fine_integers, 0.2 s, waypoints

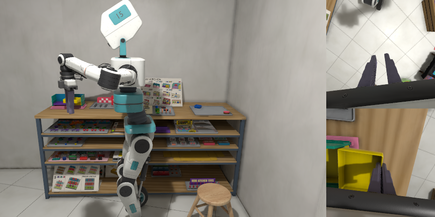R 500 -527 98, 1 0 -100, 19 98 0, 2. L 350 332 240, 0 0 -100, -48 88 0, 22. Base. Camera 106 1538 565, -19 -95 -26, -98 19 2
49965,-52670,9787,2909,31174,-8,196,35012,33152,23958,-7815,30411,40,2186,0,0,0

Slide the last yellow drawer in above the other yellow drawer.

49916,-53165,9887,2920,31156,-38,0,34992,33183,23974,-7814,30411,40,2186,-6,-1,-3
